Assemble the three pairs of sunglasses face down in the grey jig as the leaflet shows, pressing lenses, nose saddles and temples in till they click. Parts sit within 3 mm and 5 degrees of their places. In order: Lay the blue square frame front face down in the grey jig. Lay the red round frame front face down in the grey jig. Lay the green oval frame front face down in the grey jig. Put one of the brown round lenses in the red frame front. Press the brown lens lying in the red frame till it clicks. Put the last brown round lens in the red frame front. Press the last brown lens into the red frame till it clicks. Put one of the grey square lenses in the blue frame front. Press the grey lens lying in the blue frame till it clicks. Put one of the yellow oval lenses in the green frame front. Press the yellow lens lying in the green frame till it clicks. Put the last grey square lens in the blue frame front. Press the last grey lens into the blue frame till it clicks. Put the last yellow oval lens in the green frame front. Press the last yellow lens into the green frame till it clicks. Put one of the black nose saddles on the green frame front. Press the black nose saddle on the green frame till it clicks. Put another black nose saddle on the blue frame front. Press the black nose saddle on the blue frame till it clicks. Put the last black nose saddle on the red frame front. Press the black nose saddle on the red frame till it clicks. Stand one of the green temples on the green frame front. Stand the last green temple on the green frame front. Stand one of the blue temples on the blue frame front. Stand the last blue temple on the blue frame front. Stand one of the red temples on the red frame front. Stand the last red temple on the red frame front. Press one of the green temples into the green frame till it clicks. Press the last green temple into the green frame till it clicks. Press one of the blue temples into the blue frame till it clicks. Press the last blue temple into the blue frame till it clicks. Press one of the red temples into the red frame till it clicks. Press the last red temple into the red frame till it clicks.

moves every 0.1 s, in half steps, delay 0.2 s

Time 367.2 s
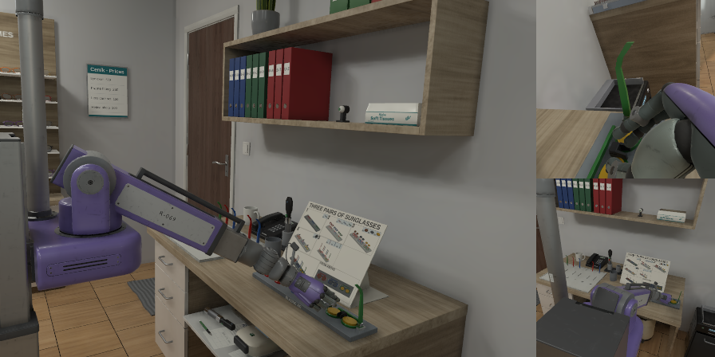C509 R551637544566562543554500416020t515530622i524565623m507565623r492531578l482532570e481597536

B503545499
B503549500
B504553500
B504557500
B504559500
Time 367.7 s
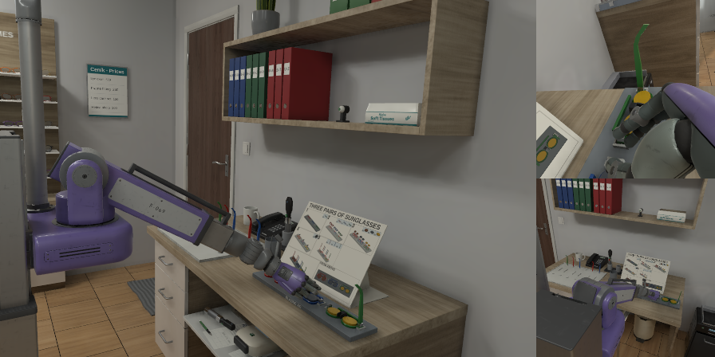C509 R538637565566562543554500416020t515530622i524565623m507565623r492531578l482532570e468597557

B505562500
B505565499
B505567499
B505569500
B505572500
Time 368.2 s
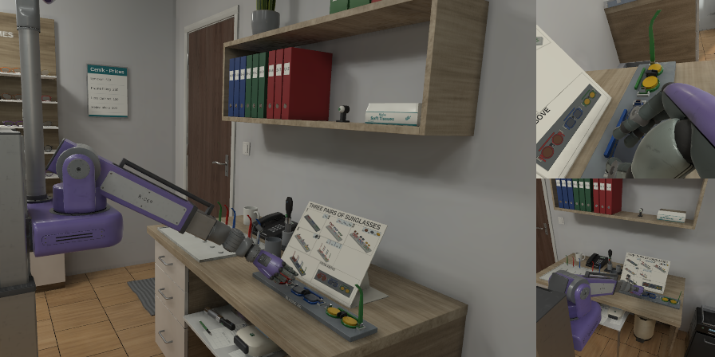C509 R521637594566562542554500416020t515530622i524565623m507565623r492531578l482532570e451597586

B505573500
B505574499
B505576499
B505577500
B506576500
